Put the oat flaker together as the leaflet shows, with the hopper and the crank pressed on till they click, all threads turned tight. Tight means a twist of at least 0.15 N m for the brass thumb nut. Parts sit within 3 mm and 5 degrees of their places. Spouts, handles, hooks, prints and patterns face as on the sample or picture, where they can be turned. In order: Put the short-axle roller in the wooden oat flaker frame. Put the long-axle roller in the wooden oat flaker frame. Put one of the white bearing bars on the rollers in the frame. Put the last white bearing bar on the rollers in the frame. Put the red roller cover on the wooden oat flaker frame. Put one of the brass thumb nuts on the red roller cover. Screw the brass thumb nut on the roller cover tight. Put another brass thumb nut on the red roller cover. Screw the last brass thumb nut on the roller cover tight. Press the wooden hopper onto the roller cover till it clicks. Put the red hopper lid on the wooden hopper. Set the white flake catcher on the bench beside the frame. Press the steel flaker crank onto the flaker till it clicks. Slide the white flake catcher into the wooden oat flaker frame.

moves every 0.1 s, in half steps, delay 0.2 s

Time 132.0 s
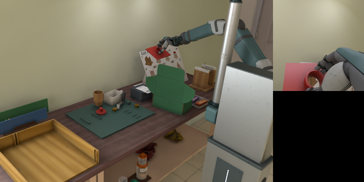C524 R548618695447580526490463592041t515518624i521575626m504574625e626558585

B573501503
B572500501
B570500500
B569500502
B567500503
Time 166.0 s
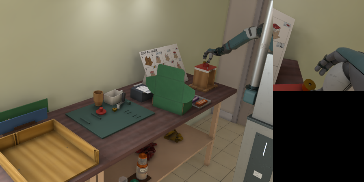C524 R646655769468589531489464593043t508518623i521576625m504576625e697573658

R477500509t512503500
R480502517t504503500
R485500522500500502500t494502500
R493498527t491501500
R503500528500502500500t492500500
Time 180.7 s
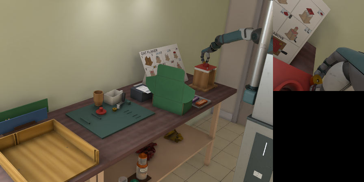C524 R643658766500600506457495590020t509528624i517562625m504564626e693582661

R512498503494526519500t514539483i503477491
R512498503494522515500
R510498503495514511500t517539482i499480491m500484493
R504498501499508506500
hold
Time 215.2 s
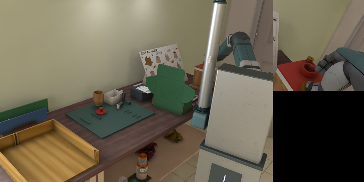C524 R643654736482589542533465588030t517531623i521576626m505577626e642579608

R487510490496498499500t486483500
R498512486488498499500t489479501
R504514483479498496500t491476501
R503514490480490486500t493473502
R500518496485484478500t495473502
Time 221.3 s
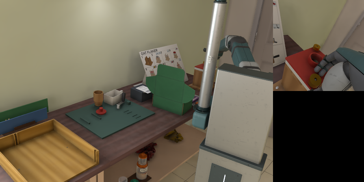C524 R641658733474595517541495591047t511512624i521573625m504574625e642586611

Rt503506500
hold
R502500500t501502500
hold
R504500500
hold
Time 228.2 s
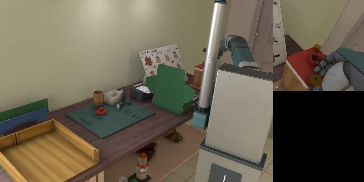C524 R641658733476596516538494592038t515520624i521573625m504573625e642586612

R496500500495474478500
R496500500495474478500
R496500500497474478500
R496500500497474478500
R496500500497474478500
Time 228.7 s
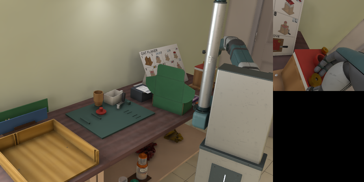C524 R641658733496600507510493599038t515520624i521573625m504573625e641591613

R496502499499474478500
R496502499501474478500
R494502499504474479500t500506500i500494500m500496501
R496500499504474479500t500512500i500488500m500489501
R498500496504476479500i500488500m500489500
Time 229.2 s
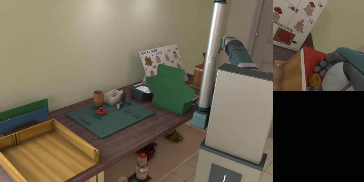C524 R641658733515599508483494598037t515521624i521573625m504573625e639591613

R498500498503484488500t500508500i500489500m500488500
R500500500502496498500t501509497i500494497m500499498
R502500500499510508500t502525490i500485493m500495496
R504500500496520519500t504539481i499477488m501490493
R502498502497526523500i499476489
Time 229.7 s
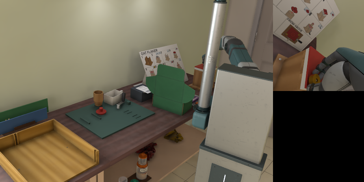C524 R640658733524596514469494595022t516527625i521564627m504564627e639589613

R502496504497526523500t504537483i499474489m501486495
R504496503496526521500
R506496503498526520500
R510496501501528522500t510539482
R512496501503528522500
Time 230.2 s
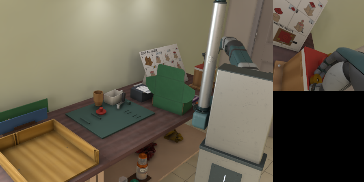C524 R640658733508599506491495599020t511529624i516563624m504565625e640592614

R510496501503528522500
R512496499503526522500t514539482i502476490
R512498499502522516500
R512498499501514510500t518539482i502477490m500486494
R512498499501508506500
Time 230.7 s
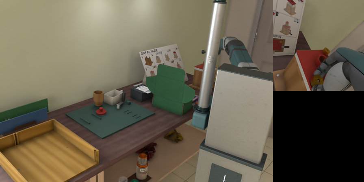C524 R639658733491599507517494598019t505529623i518562624m504565625e641590613

Rt520539481m500485494
hold
hold
Rt511521494i502488496m501493498
Rt499500500i499500500m500499500
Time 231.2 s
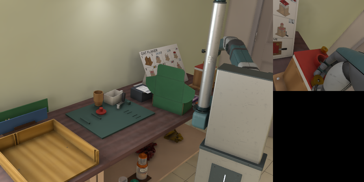C524 R639658733487599508522495597019t505529623i517562625m503565625e641590613

Rt499498500i499502500m500502500
Rt499496500i498504500m500504500
Rt504490500i499510500m500510500
Rt508491501i501510500m500507501
R498500500t508495501i503508500m500503500
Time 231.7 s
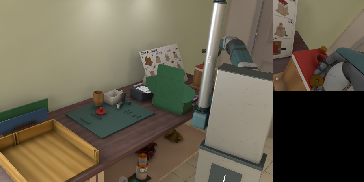C524 R641658733486599509523495597026t505526623i517566625m504568625e641590613

Rt506500501i503502500
Ri502499500
Rt502502500
hold
Rt501501500
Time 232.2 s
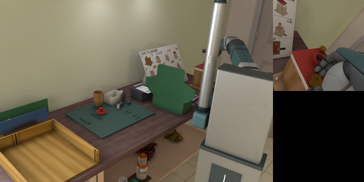C524 R641658733486599509523495597038t514520624i520574625m504573625e641590613

hold
R502498500500494496500
R502498500498484486500
R500500500498476480500
R496500500500474480500
R496500499500474480500
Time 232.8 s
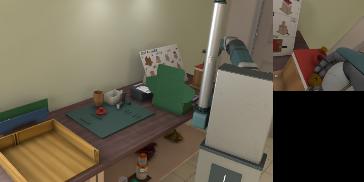C524 R641658733492599507515494599037t515521624i521573625m504573625e641591613

R496500499500474480500
R496500500500474480500
R498500500500474480500
R496502499502474480500t501512500i501489500m501489501
R496502497504474479500
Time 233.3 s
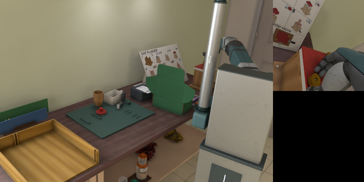C524 R641658733510599507490494599037t515521624i521573625m504572625e640592614

R498500498504480483500t500512500i500488500m500488500
Rt500503499i500499500m500500499
R502500500499504504500t501517494i499492497m500497497
R504500501496518515500t502530488i499483493m501493495
R504498501497526523500t502532486i499480492m500490495
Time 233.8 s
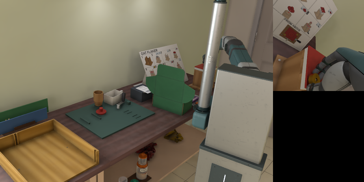C524 R641658733521597511474495597022t516528625i521565626m504565625e639590613

R504498503499528524500t503532487i499480492
R504498503499530524500t504533486i498479492m500490496
R506496503499530524500i498480492
R506498501500526520500t507533485
R506498501502518514500
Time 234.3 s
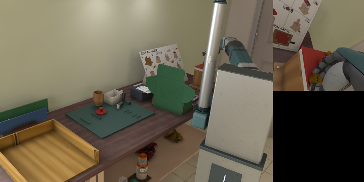C524 R640658733502600505501495600019t511529624i521563625m504564624e640592614

R506498501501510508500
Rt511533486
hold
Rt513533486
hold
R506498501500502502500t507518495i499490497m500495499
Rt499500500i500499500m500499500
Rt499498500i500502500m500502500
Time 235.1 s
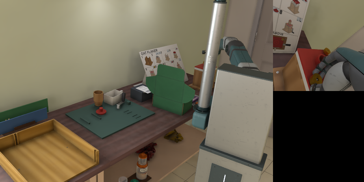C524 R640658733496600506509495599019t510529624i521563625m504564624e641592614

Rt500496500i500504500m500504500
Rt502492500i499509500m500509500
Rt504492500i499510500m500507500
Rt504495500i499506500
R498498500t504499500i500501500
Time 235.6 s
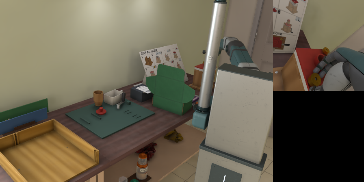C524 R641658733495600506510495599036t511521624i521572625m504572625e641592614

hold
hold
Rt501501500m501500500
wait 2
R496462499502500500500
R483428496504498501500t500493500i500507500m500507500
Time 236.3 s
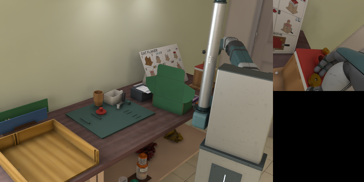C524 R641658733495600506510495599037t515520624i521573625m504573625e641592614

R453424492512496503500t500481500i500519500m500519500
R422440487521494504500t500480500i500520500m500520500
R408450487525492505500m500514500
R404454486525492507500
R404456488525492509500t500498500
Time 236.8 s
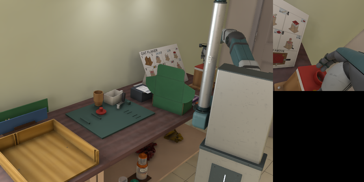C524 R628642732493598517507483598073t515503624i521591625m504591625e637579609

R402456488525492509500
R402456486525490509500
R401458484524490511500
R401462482522490511500
R401466480518490512500
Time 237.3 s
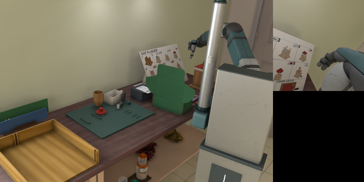C524 R599628728481589541501458591079t515499624i521594625m504594625e627565599

R398470476514488512500
R398472472511488511500
R399478468509488511500
R401484464505488511500
R400488460501488510500
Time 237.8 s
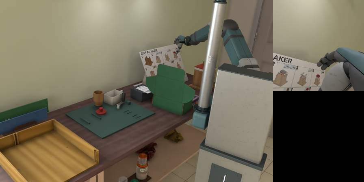C524 R572620722467581549497447585079t515499624i521594625m504594625e618562594

R400492458499488508500
R400496456497486506500
R402498454495486507500
R403500451495488507500
R403500451495488507500
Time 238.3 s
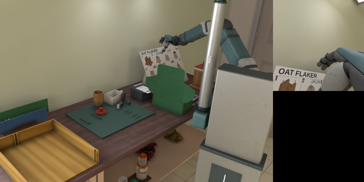C524 R548618712457578545491447584079t515499624i521594625m504594625e612561591

R401500452493488505500
R401502452493488505500
R405506449493488505500
R407514447493488505500
R411520444490488503500
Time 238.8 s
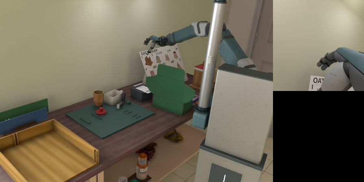C524 R521619699448578534484452586079t515499624i521594625m504594625e603563588

R412526442490488503500
R416534442490490503500
R422542439488490501500
R426548439488490499500
R430552436488490499500
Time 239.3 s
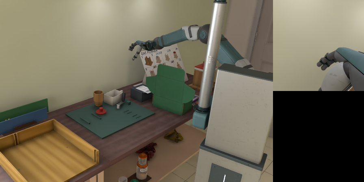C524 R498626683443579521476459588079t515499624i521594625m504594625e593568585

R436558435488490499500
R440562437488492499500
R442564437488492497500
R440564437490492497500
R440564437490492497500
